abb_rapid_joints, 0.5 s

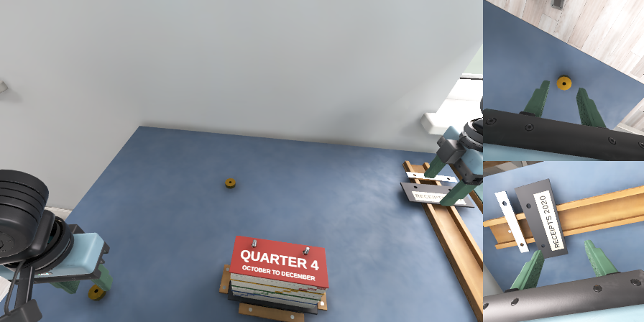R joints 130 62 -103 87 95 -84 -58, 549 -428 836, 0 1 -100, -99 13 0, 67. L joints 113 65 -88 137 82 -88 77, 363 256 806, 0 0 -100, -8 100 0, 45. Torso joints 323. Base. Head 0 44. Camera 223 0 1228, 72 0 -69, 0 -100 0
T_ROB_R: MoveAbsJ [130.1,62.1,-102.6,87.5,94.6,-83.9,-58.1], vmax, fine, tool0;
T_ROB_R: g_MoveTo 67.0;
T_ROB_L: MoveAbsJ [112.5,64.7,-87.9,137.4,82.1,-88.4,77.0], vmax, fine, tool0;
T_ROB_L: g_MoveTo 45.1;
Set_torso [323.4];
Set_base [0.0,0.0,0.0];
Set_head [-0.1,44.0];

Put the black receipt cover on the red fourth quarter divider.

T_ROB_R: MoveAbsJ [126.1,60.1,-101.9,75.6,94.3,-81.5,-67.8], vmax, fine, tool0;
Set_base [-0.1,-0.1,0.0];
